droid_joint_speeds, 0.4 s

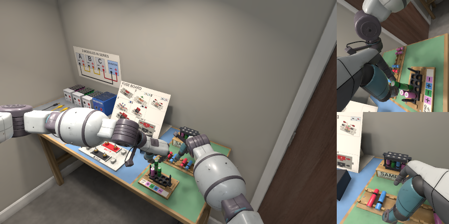R joints 65 28 -65 82 47 -50 60, 819 18 943, -2 46 -89, 100 1 -2, 56, tips 21 6 153, 21 110 155, 8 54 92. L joints 74 43 -78 118 35 -67 27, 647 55 1016, 28 23 -93, -70 71 -3, 4, tips 21 -39 153, 24 -72 155, 9 -56 78. Torso joints 559. Base. Camera 144 -287 1622, 75 44 -50, 52 -85 4

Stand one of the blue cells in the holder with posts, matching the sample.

[-0.03, -0.02, -0.01, -0.04, -0.05, 0.04, -0.02, 0.52, 0.000, 0.000, 0.000, 0.000, 0.000, 0.000, 0.000, 0.000, 0.000, 0.00, 0.00, 0.00, 0.00, 0.00, 0.00, 0.00, 1.00, 0.000, 0.000, 0.000, 0.000, 0.000, 0.000, 0.000, 0.000, 0.000, 0.000, 0.000, 0.000, 0.000]
